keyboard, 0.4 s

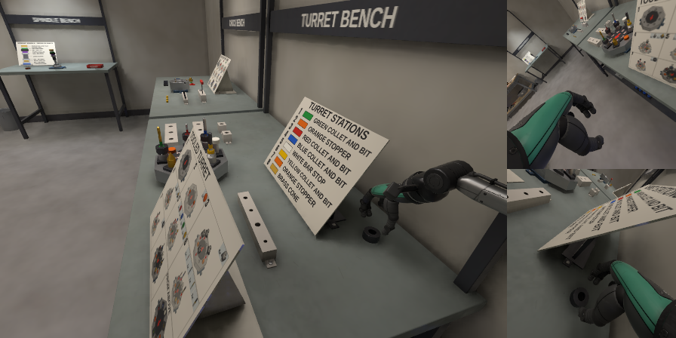R 327 430 490, 1 100 0, -29 0 96, 54, tips 15 12 124, 24 82 125, 6 81 125, -10 40 66, -21 39 59. L -459 233 237, -2 100 -2, 16 -2 -99, 43, tips 15 -17 125, 24 -76 125, 6 -76 125, -10 -41 66, -22 -39 59. Base. Head -8 22. Camera 490, 1 50 87, 100 -2 0

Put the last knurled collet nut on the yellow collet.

R> d1 f17 j1
